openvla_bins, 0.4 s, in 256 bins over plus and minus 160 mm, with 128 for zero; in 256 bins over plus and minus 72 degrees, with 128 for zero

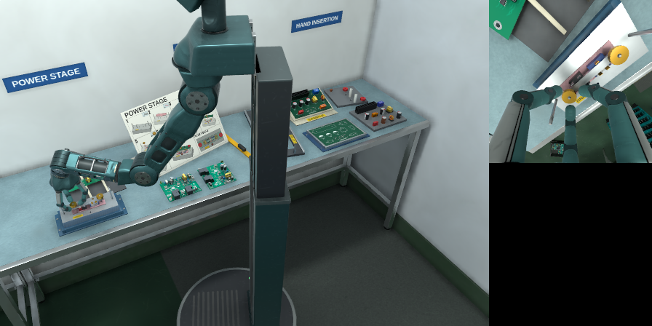R -622 144 1525, 2 78 63, 67 46 -58, 33, tips 0 -24 152, 21 12 153, -22 13 153. Base. Camera 1145, -1 -78 -62

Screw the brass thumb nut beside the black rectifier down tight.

127 129 129 128 94 101 56 128 128 128 128 128 128 128 128 128 128 128 128
